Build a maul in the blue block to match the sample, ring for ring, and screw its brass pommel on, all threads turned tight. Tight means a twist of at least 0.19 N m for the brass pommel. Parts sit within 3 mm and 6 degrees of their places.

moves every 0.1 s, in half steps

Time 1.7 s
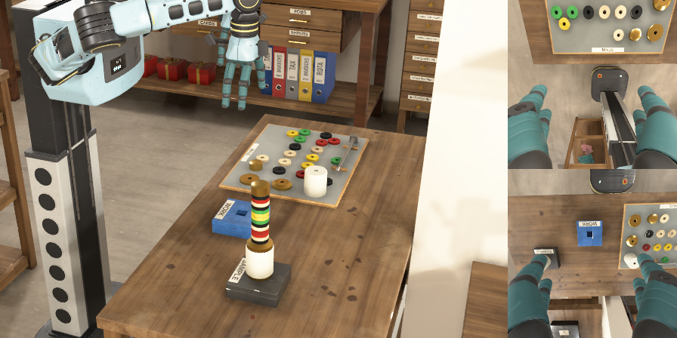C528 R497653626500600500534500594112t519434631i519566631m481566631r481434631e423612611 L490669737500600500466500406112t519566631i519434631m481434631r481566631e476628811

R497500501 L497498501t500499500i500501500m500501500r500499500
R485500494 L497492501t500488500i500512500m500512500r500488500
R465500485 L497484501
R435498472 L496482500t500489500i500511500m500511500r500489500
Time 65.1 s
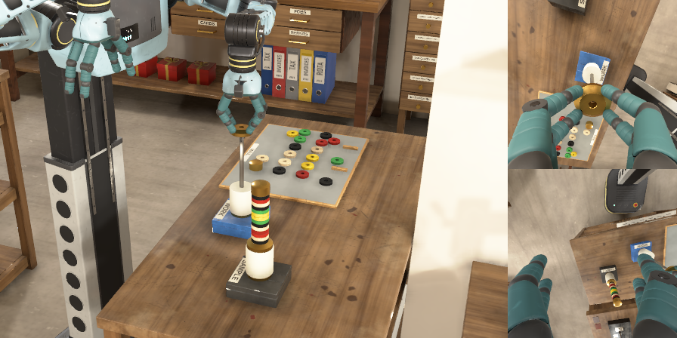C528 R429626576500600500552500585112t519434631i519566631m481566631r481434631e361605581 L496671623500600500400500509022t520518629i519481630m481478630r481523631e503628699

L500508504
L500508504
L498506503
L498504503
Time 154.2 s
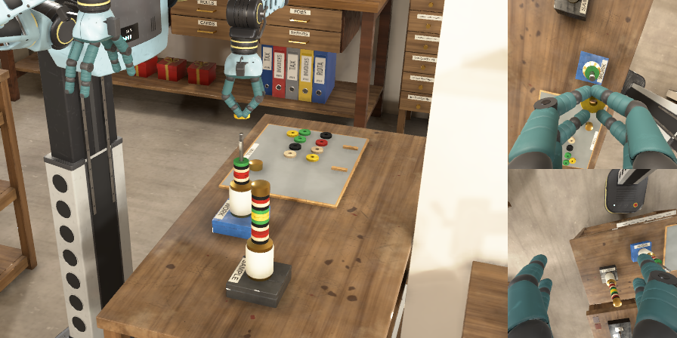C528 R430626576500600500552500586112t519434631i519566631m481566631r481434631e361605581 L497665631499599488400500509000t520505628i519493629m481489630r481513630e513616712

L498510476
L498520455
L497526457
L497524477
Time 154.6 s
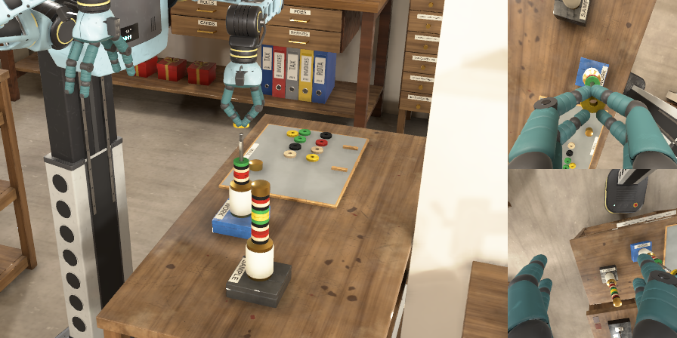C528 R429626576500600500552500585112t519434631i519566631m481566631r481434631e361605581 L496669624498599489400499509000t520505628i519493629m481489630r481513630e509617707

L498520496
L501518505e500504500
L500518507498500499500e500504500
L500518504e500504500
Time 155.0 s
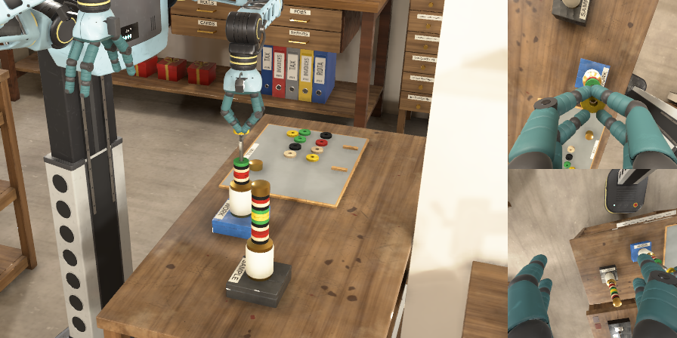C528 R430626576500600500552500586112t519434631i519566631m481566631r481434631e361605581 L497672624499599488400500509000t520505628i519493629m481489630r481513630e509618706

L499520506
L499520506
L499522506
L499522506
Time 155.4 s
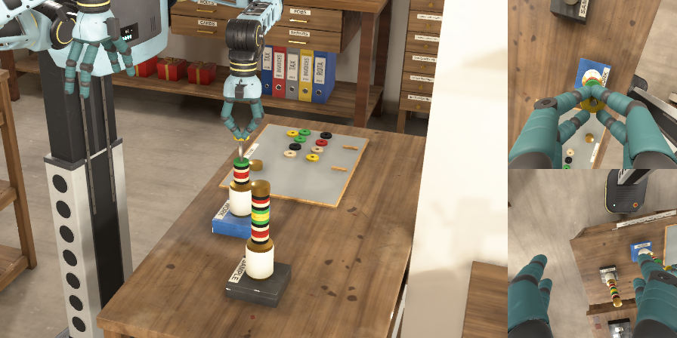C528 R429626576500600500552500585112t519434631i519566631m481566631r481434631e361605581 L497676625499599488400500509000t520505628i519493629m481489630r481513630e510620707

L500524504503500499500
L498526503505500499500
L498536499510500499500
L498546499514500499500
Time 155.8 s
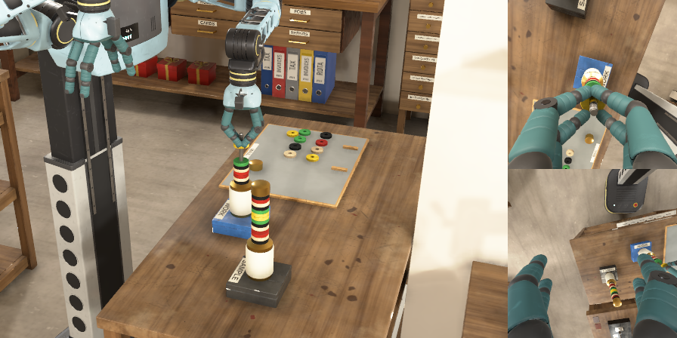C528 R429626576500600500552500585112t519434631i519566631m481566631r481434631e361605581 L497682624499600492400500509000t520505628i519493629m481489630r481513630e508622705

L498546499514500499500
L498538499512500500500
L497526501507500500500
L498516503
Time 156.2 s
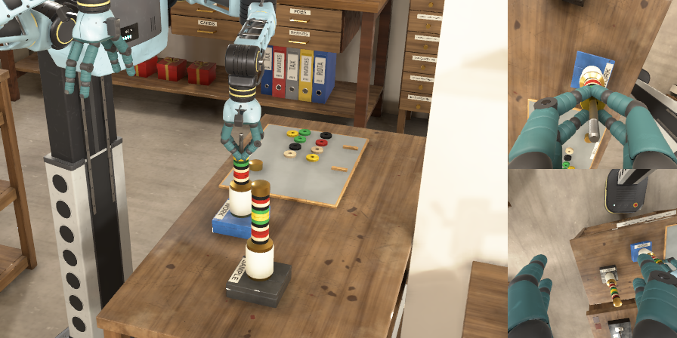C528 R429626576500600500552500585112t519434631i519566631m481566631r481434631e361605581 L496689624499600500400499509000t520505628i519493629m481489630r481513630e505625700

L498508503501500498500
hold
hold
L499498502500500500500
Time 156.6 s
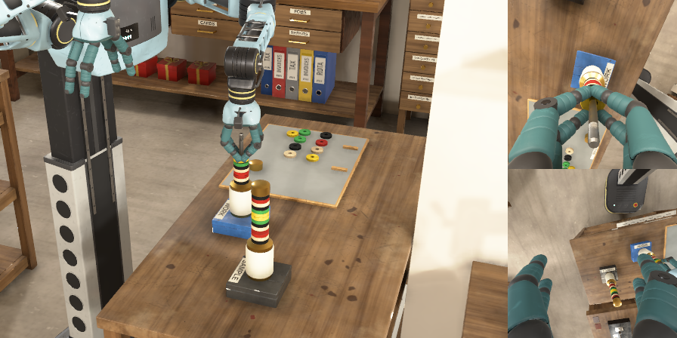C528 R429626576500600500552500586112t519434631i519566631m481566631r481434631e361605581 L496690624500600500400500509000t520505628i519493629m481489630r481513630e504626700

hold
hold
L500498504500502500500t499492496i500517491
L500498504500504500500t499498498i500509495m500512494r500486494
L498498503500506500500t499510501i500495500m500498499r500500499
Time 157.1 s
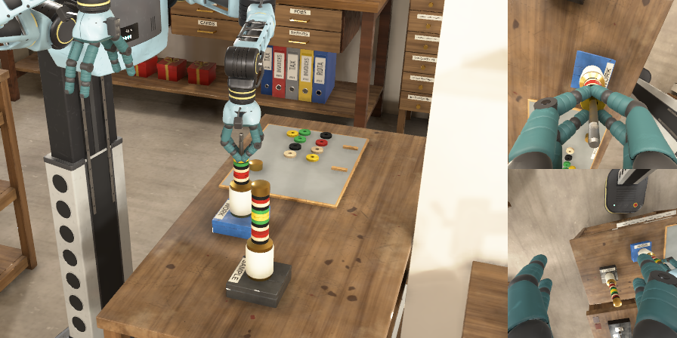C528 R429626576500600500552500585112t519434631i519566631m481566631r481434631e361605581 L497689624500600500401500510000t520505628i519493629m481489630r481513630e504626700

L498496503500506500500t499518503i500484502m500488501r500510501
L498496503500506500500t499519503i500482503m500485502r500512501
L500494504500506500500t499511502i500486502m500488502
L500476507i500494501m500494501r500505501
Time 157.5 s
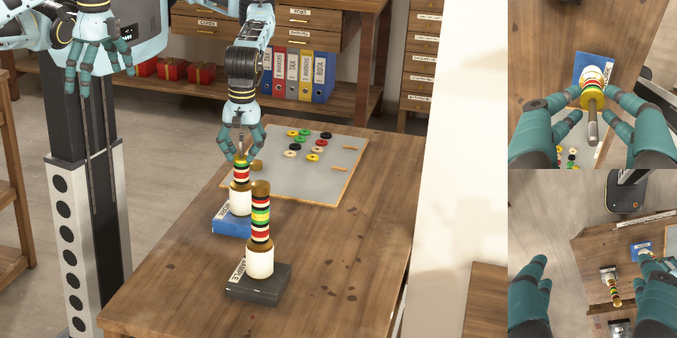C528 R429626576500600500552500585112t519434631i519566631m481566631r481434631e361605581 L496689624500600500401500514027t519523631i519479631m481479631r481521631e504626700

L500458516
L504456553e533472542
L508470595
L518492626
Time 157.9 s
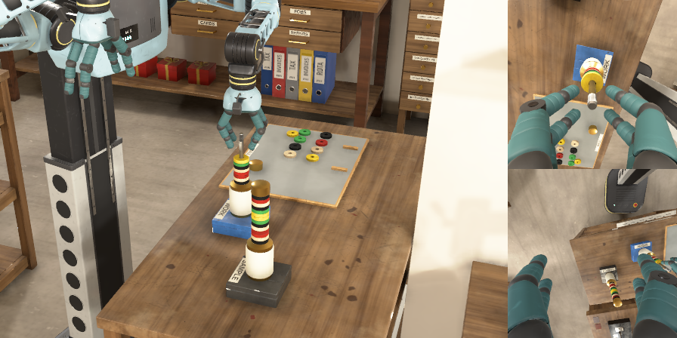C528 R429626576500600501552499585112t519434631i519566631m481566631r481434631e361605581 L497683631500600500401500515033t518524631i519476631m481476631r481524631e509622707

L531510635
L544530629502500501500
L554546619e528510608
L564556609502502501500
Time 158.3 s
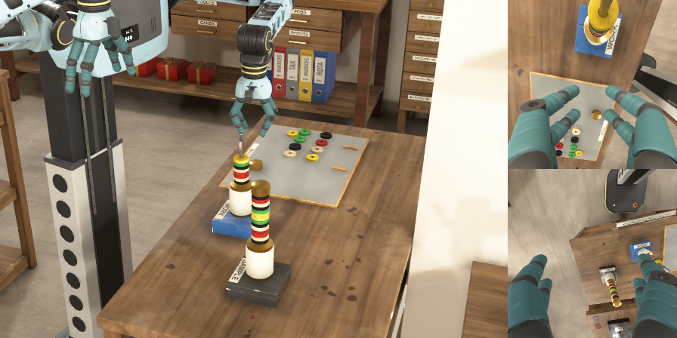C528 R430626577500600500552500585112t519434631i519566631m481566631r481434631e361605581 L503685651500600499401501515033t518524631i519476631m481476631r481524631e518623728

L569560604
L570562603
L569564604
L572564604
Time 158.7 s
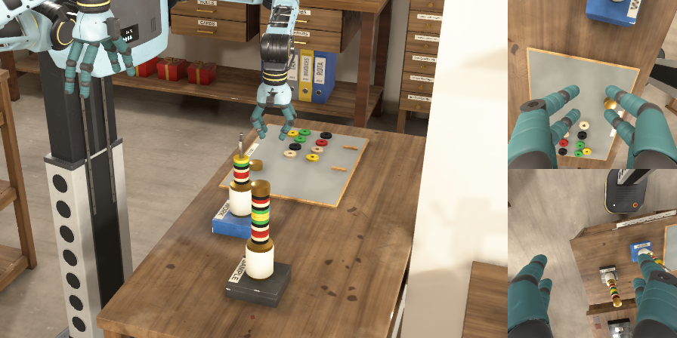C528 R429626576500600501552499585112t519434631i519566631m481566631r481434631e361606581 L515696668500600499401500516033t518524631i519476631m481476631r481524631e519627746

L572564604e488512576
L571562601
L571562601501500498500
L569562600
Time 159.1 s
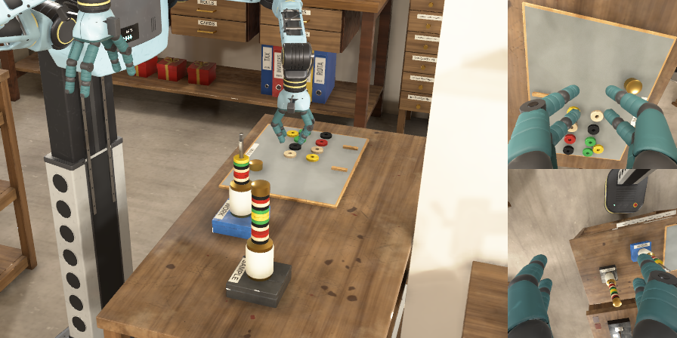C528 R430626576500600500552500586112t519434631i519566631m481566631r481434631e361605581 L529707686499600500401499516033t518524631i519476631m481476631r481524631e517629759

L569562600
L561566590
L553570577
L536568553e495518501
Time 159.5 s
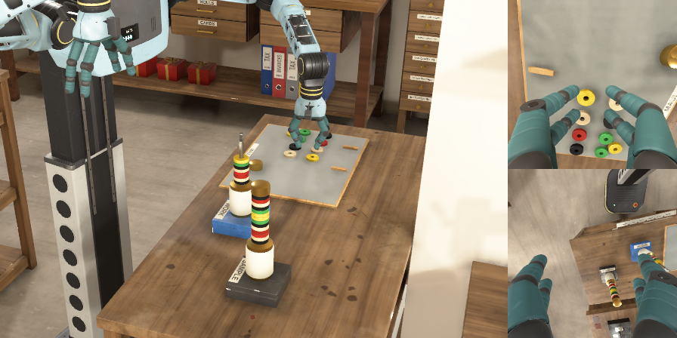C528 R430626576500600500552500585112t519434631i519566631m481566631r481434631e361605581 L542721704499600500401499516033t518524631i519476631m481476631r481524631e514632767

L521560531e499518490
L508538514e502510489
hold
hold
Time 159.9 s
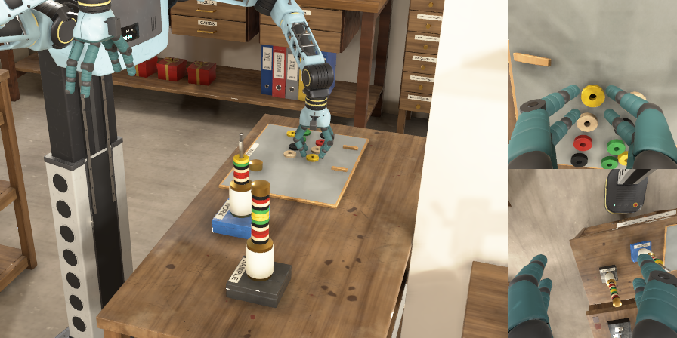C528 R430626576500600500552500586112t519434631i519566631m481566631r481434631e361605581 L545729708499600500401499516033t518524631i519476631m481476631r481524631e514634765

hold
hold
L497512501t500494500i500506500m500505500r500494500
L496524500
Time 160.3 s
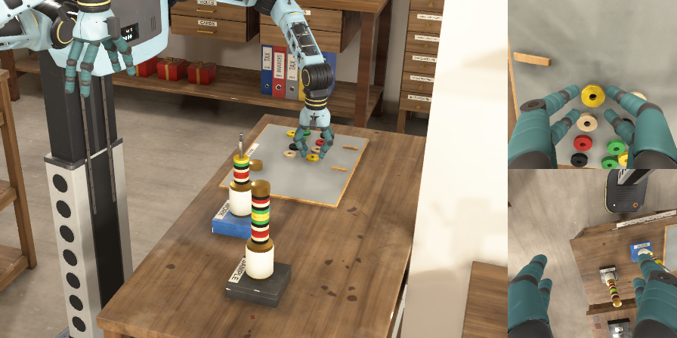C528 R430626576500600500552500585112t519434631i519566631m481566631r481434631e361605581 L545729708500600500401500516032t518524631i519476631m481476631r481524631e514635765

L496524500t500494500i500506500m500505500r500494500
Lt500494500i500506500m500505500r500494500
Lt500494500i500506500m500505500r500494500
Lt500494500i500506500m500505500r500494500
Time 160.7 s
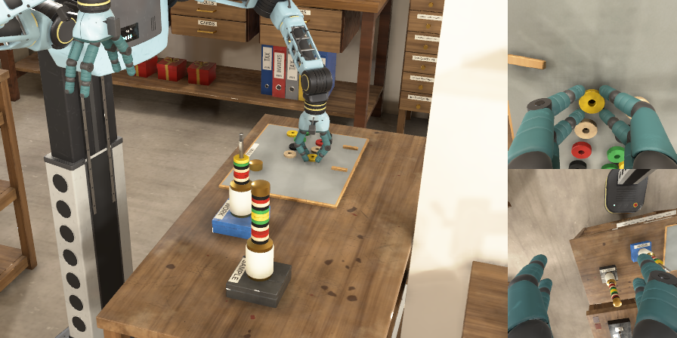C528 R430626576500600500552500585112t519434631i519566631m481566631r481434631e361605581 L545732708500600500401500516017t518516632i519483631m481482631r481518632e514636764

Li500503500m500502500r500494500
Lt500494497i500509496m500509497r500490496
Lt500489494i500518491m500518492r500482491
Lt500485492i500525487m500525487r500475487
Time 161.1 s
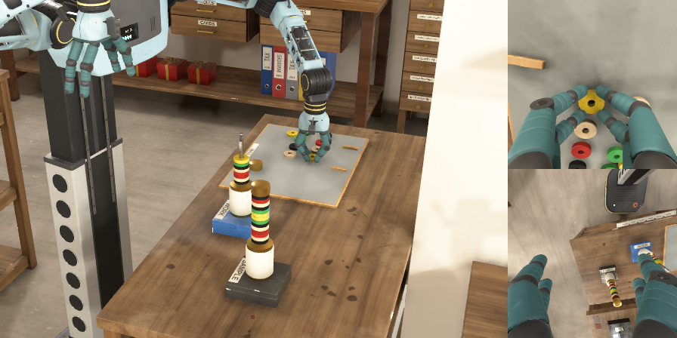C528 R429626576500600500552500585112t519434631i519566631m481566631r481434631e361605581 L545732708500600500401500516005t519510630i519489630m481484631r481514631e514636764

Lt500488494i500520490m500523489r500477488
Lt500494498i500512495m500514494r500484493
Lt499495498i500513494m500516493r500483492
L499500502t499494497i500514493m500517492r500482491
L497482501i500516492m500518492r500480491
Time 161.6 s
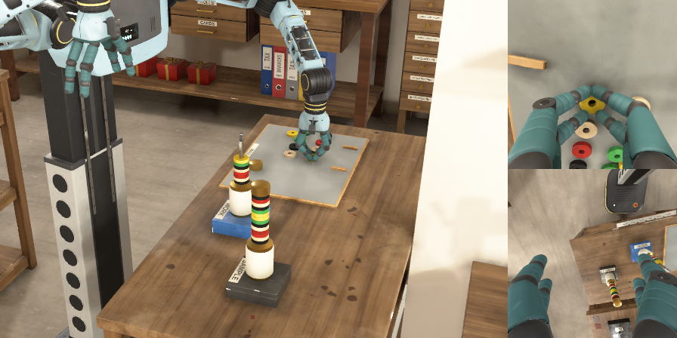C528 R429626576500600500552500585112t519434631i519566631m481566631r481434631e361605581 L545732708500600500401500516000t520506628i519492629m481488629r481512630e514636764

L492458493t499493496i500517491m500519491r500479490
L479432472498500499500
L465416448497500501500
L452412426496498500500
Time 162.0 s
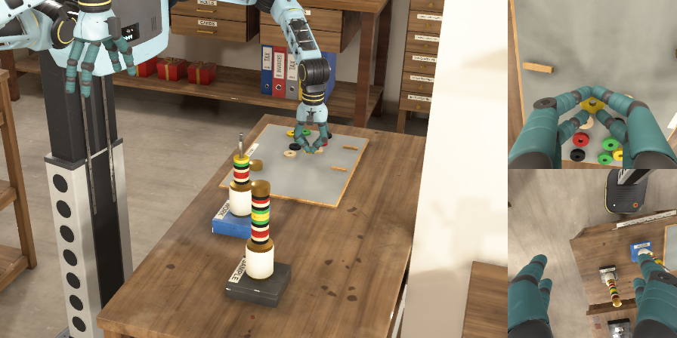C528 R430626577500600500552500585112t519434631i519566631m481566631r481434631e361605581 L542722703500600499401501516000t520506628i519493629m481489629r481513630e514632766

L443416414496498502500e514478471
L442420409495498501500e516476463
L442420409496498502500e518476453
L441420411495496501500e518476445
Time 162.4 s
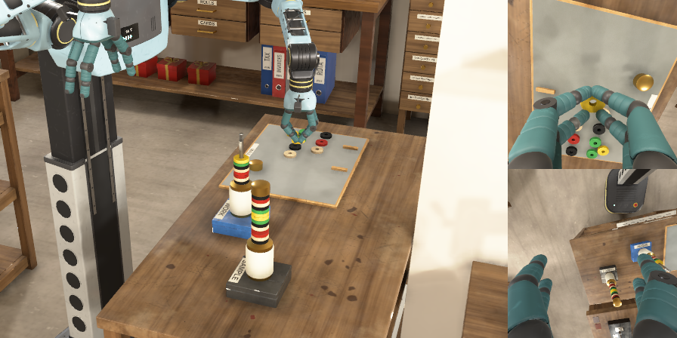C528 R430626576500600500552500585112t519434631i519566631m481566631r481434631e361605581 L533709690500600497401501515000t520506628i519493628m481489629r481513631e517628761

L439420410e516480440
L438420411495498501500e514482436
L440420412495498501500e511482433
L441420411495498501500e509478429
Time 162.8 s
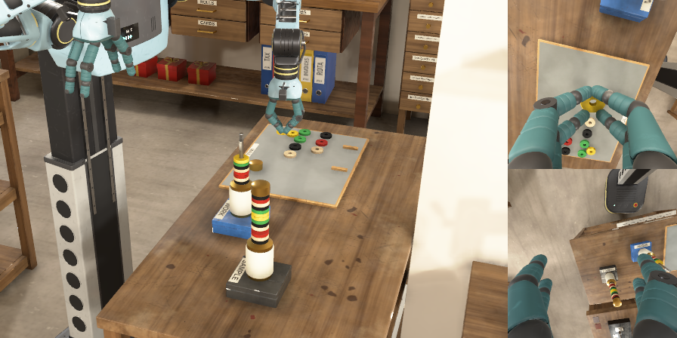C528 R430626576500600500552500585112t519434631i519566631m481566631r481434631e361605581 L521693672500600494401501513000t520505627i519493628m481489629r481513631e519625750

L441422411495498501500e505476422
L441422411495498501500e501472418
L441422411495496501500e499472418
L440422412495496501500e491468416
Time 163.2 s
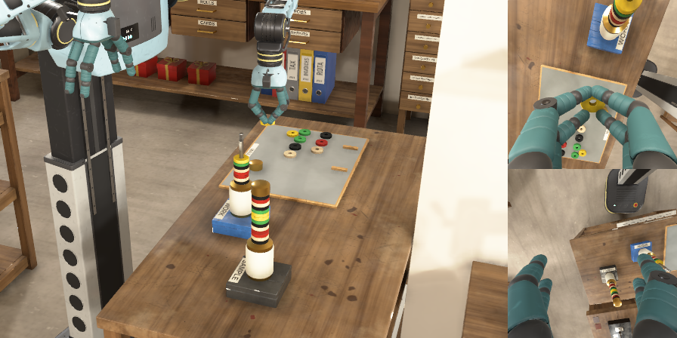C528 R430626576500600500552500585112t519434631i519566631m481566631r481434631e361605581 L511680655500600491401501511000t520505627i519493628m481489629r481513631e519620736

L441424413495498501500
L446434414495498501500
L451448417
L462468430
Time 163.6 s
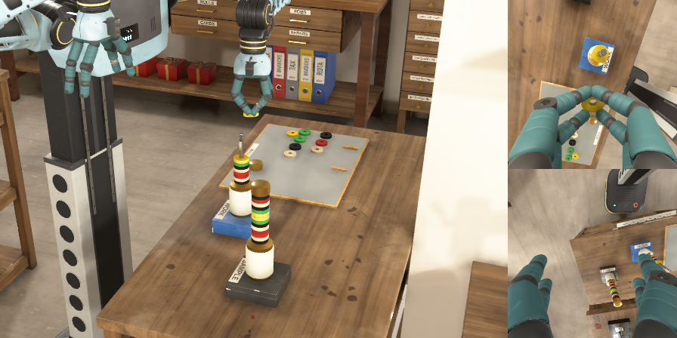C528 R429626576500600500552500585112t519434631i519566631m481566631r481434631e361605581 L501668639499599489400500509000t520505627i519493628m481489629r481513631e516615720

L473484447
L484494468
L491496483
hold
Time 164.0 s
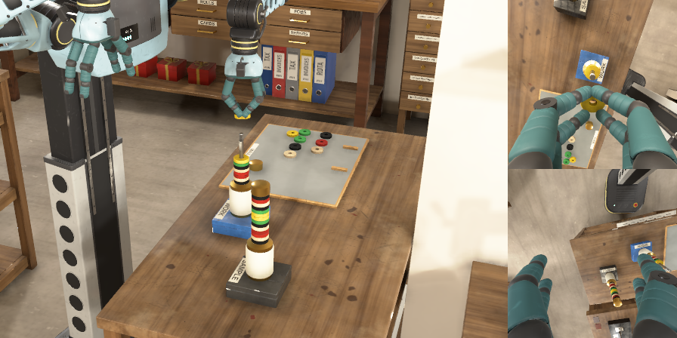C528 R429626576500600500552500585112t519434631i519566631m481566631r481434631e361605581 L497666631499599489400500509000t520505627i519493628m481489629r481513631e513614713

hold
L498500503498500499500
hold
hold
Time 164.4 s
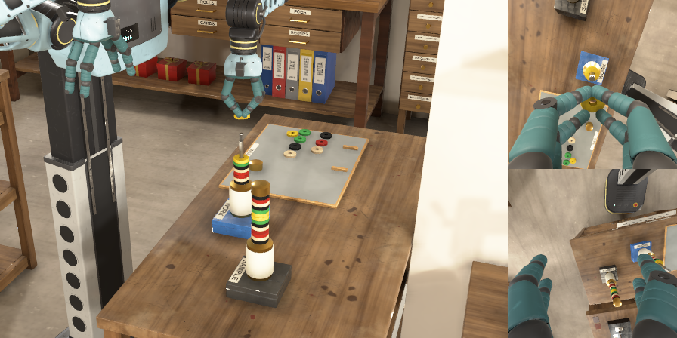C528 R429626576500600500552500585112t519434631i519566631m481566631r481434631e361605581 L497666631499599488400500509000t520505627i519493628m481489629r481513631e512614712

L500508477
L498518455
L497524457
L497522477
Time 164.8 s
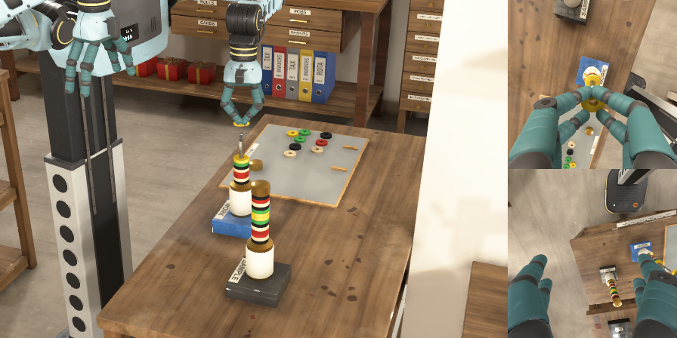C528 R429626576500600500552500585112t519434631i519566631m481566631r481434631e361605581 L497668625499599489400500509000t520505627i519493628m481489629r481513631e509616707

L498518496
L500516504
L500518507
L499518506
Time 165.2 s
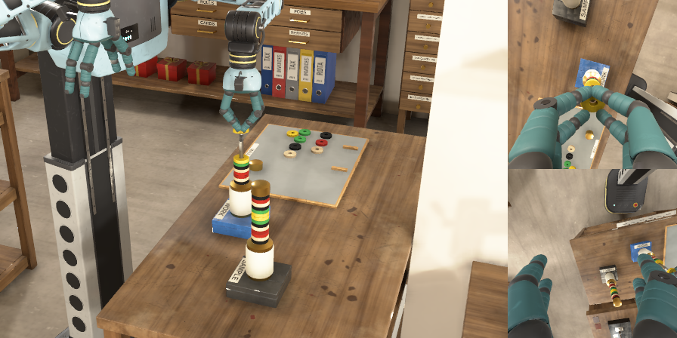C528 R430626576500600500552500585112t519434631i519566631m481566631r481434631e361605581 L496672624499599488400500509000t520505627i519493628m481489629r481513631e509618706

L499520506e500502500
L499520506
L499522506
L499522506
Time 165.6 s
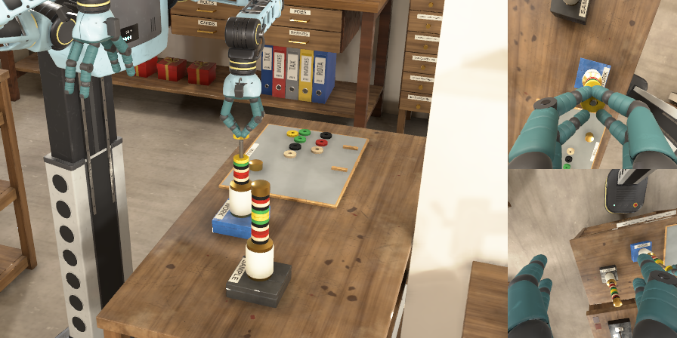C528 R429626576500600500552500585112t519434631i519566631m481566631r481434631e361605581 L496675625499599488400500509000t520505627i519493628m481489629r481513631e510618707

L498524503503500499500
L499528502507500500500
L498546499513500501500
L500548496516500500500
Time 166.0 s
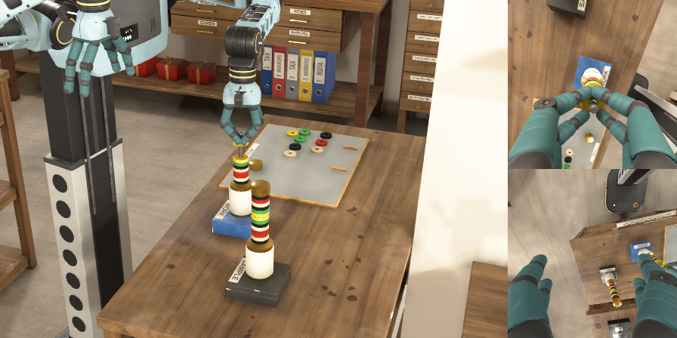C528 R429626576500600500552500585112t519434631i519566631m481566631r481434631e361605581 L496681625499600492400500509000t520505627i519493628m481489629r481513631e508621704

L499542497514500499500
L497528501510500499500
L496514502505500499500
hold
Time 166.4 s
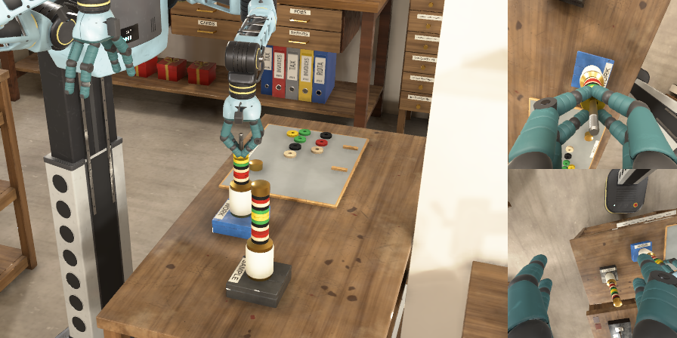C528 R430626576500600500552500585112t519434631i519566631m481566631r481434631e361605581 L496687624499600499400499509000t520505627i519493628m481489629r481513631e505623700

L498502503
hold
hold
hold
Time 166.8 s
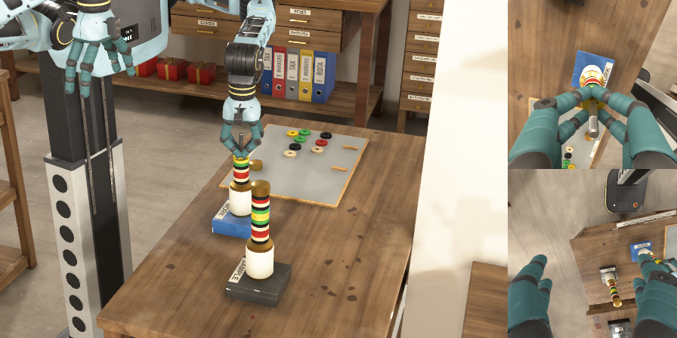C528 R430626576500600500552500585112t519434631i519566631m481566631r481434631e361605581 L496687624500600500400500509000t520505627i519493628m481489629r481513631e504624700

hold
L498498503500502500500t499495498i500513493m500516492r500480490
L498498503500504500500t499504501i500501498m500505497r500492495
L498498503500506500500t499515503i500488502m500492501r500506499
L500498504498508499500t499518504i500483503m500487502r500511501
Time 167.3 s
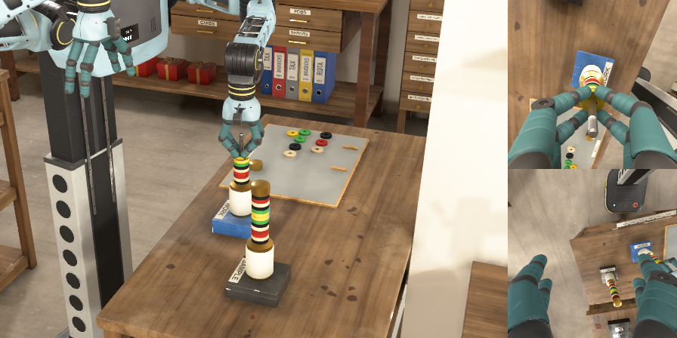C528 R430626576500600500552500585112t519434631i519566631m481566631r481434631e361605581 L496687624500600500401500511003t519510629i519491628m481488629r481513630e504624700

L500496504498508499500i500482503m500486502r500513501
L500492504500506500500i500490502m500492501r500508501
L499476506500504500500t500502500
L501460514
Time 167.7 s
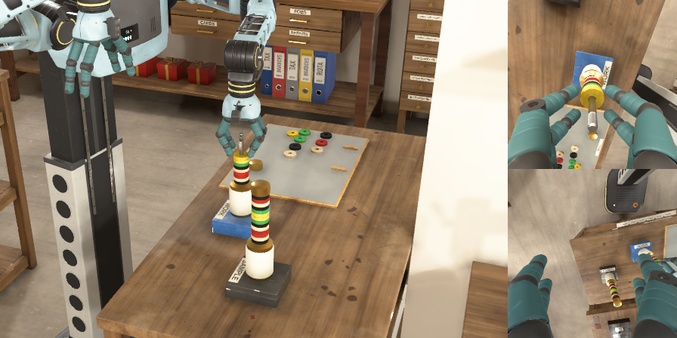C528 R430626576500600500552500585112t519434631i519566631m481566631r481434631e361605581 L496685624500600500401500515032t519524631i519475631m481476631r481524631e505623700

L503458550
L507470592i500501500e552476578
L514488624500498500500
L521504636502496501500
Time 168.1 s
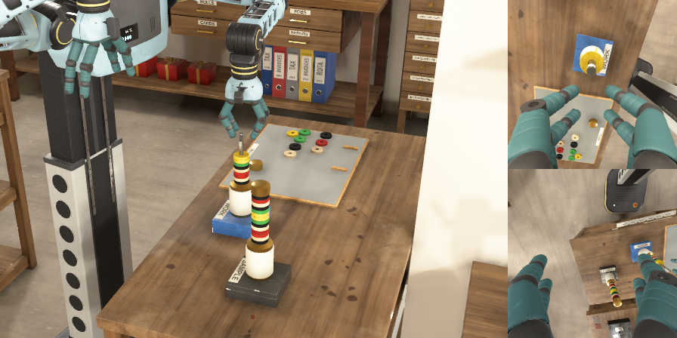C528 R429626576500600500552499586112t519434631i519566631m481566631r481434631e361605581 L498680639501600499401501515032t519524631i519476631m481476631r481524631e512619712

L529522634502494501500
L535534628503492502500
L540544622503490502500e519514615
L544550620503488502500e510512614
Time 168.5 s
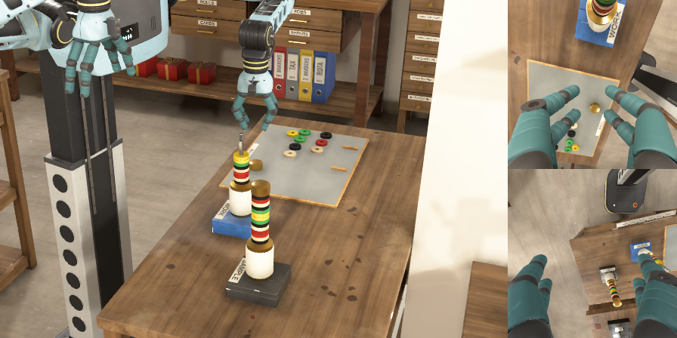C528 R430626576500600500552500585112t519434631i519566631m481566631r481434631e361605581 L504685659500600499401501511032t519524631i519476631m481476631r481524631e519621733

L547554619502488501500e501514614
L547554619502488501500e493514612
L547552619502488501500
L547552619503486499500
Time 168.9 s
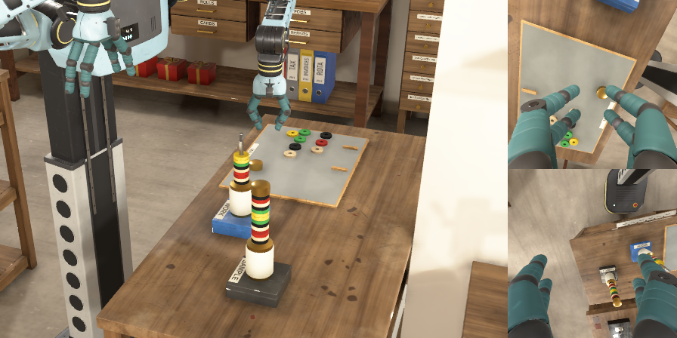C528 R430626576500600500552500585112t519434631i519566631m481566631r481434631e361605581 L513695679500600499400500504032t519524631i519476631m481476631r481524631e519623754

L545552618503486499500
L545552618503488499500
L546552616500488500500
L546552616501488498500
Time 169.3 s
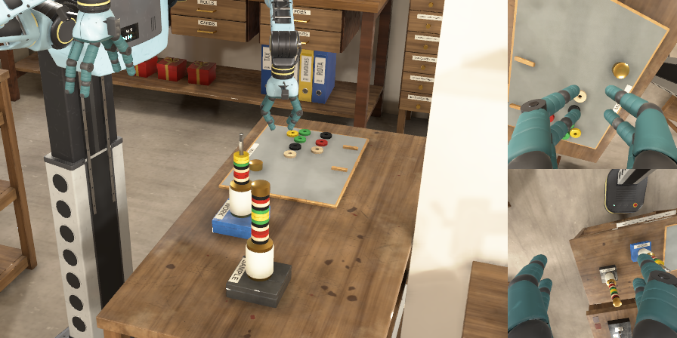C528 R430626576500600500552500585112t519434631i519566631m481566631r481434631e361605581 L521704699500600499400500496032t519524631i519476631m481476631r481524631e513626772

L545552618501488498500
L548550617501488498500
L546550616500488500500
L545552614500488500500
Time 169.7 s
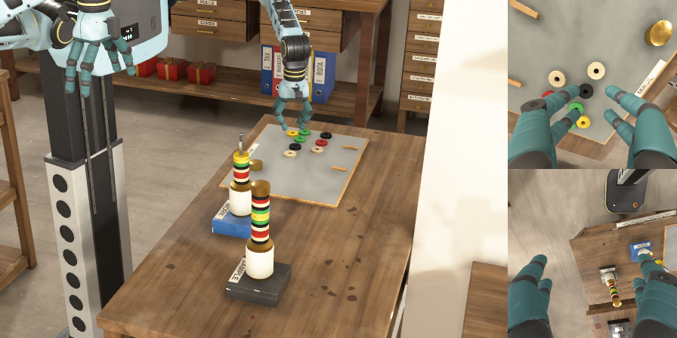C528 R430626576500600500552500585112t519434631i519566631m481566631r481434631e361605581 L530713720500600499401500488032t519524631i519476631m481476631r481524631e505626785

L540558604501488498500
L534564589501490498500e488502514
L522562561
L514554536
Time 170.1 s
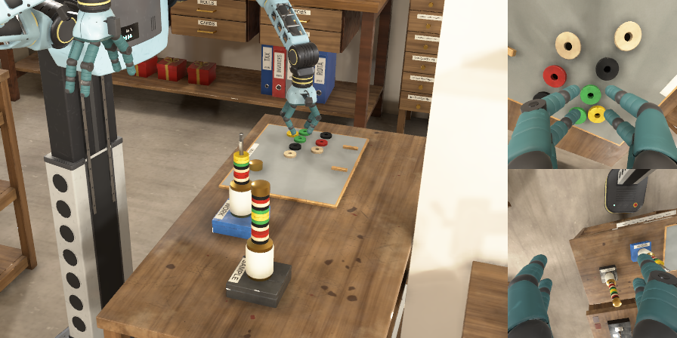C528 R430625577500600500552500585112t519434631i519566631m481566631r481434631e361605581 L537724736500600499402500482032t519524631i519476631m481476631r481524631e502627789

L504536516501498498500
hold
hold
hold
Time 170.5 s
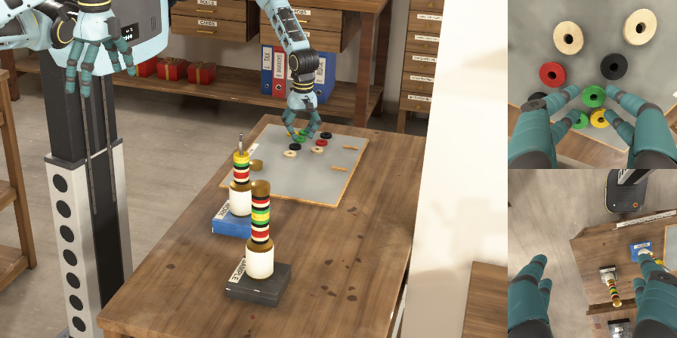C528 R430626576500600500552500585112t519434631i519566631m481566631r481434631e361605581 L538729738500600500402500481032t519524631i519476631m481476631r481524631e503628788

hold
hold
hold
L499500497
hold
